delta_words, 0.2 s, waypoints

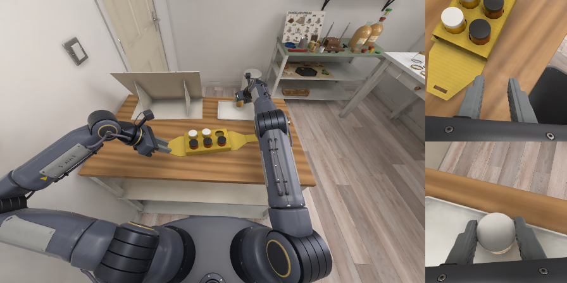R 168 577 779, -20 75 63, 95 0 30, 42. L -180 484 349, 51 82 27, 47 0 -88, 28. Base. Head 0 52. Camera 629, 0 79 61, 100 0 0

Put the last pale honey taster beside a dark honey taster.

R left 3 up 30 near 6 ccw 3 close 10 L away 1 B500500500
